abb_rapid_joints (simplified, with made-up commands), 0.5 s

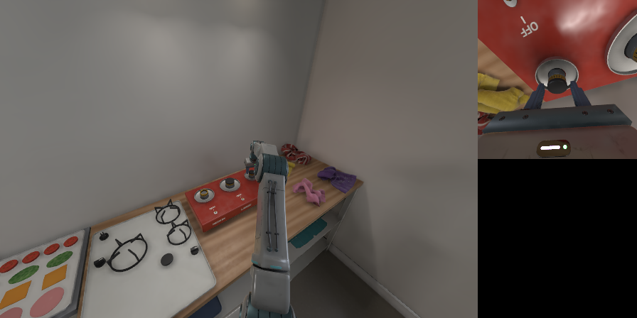R joints 40 55 12 56 -5 50 -15, 689 -400 113, 33 -10 -94, 29 96 0, 52. Torso joints 536. Base. Camera 1 104 711, 74 -44 -51, -51 -86 0
MoveAbsJ [39.8,55.4,12.2,56.3,-5.3,49.9,-15.1], v10, fine, tool0;
g_MoveTo 51.9;
Set_torso [535.8];
Set_base [0.0,0.0,0.0];

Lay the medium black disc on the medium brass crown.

MoveAbsJ [39.3,52.0,12.1,59.5,-5.1,50.2,-14.1], v30, fine, tool0;
g_MoveTo 51.7;
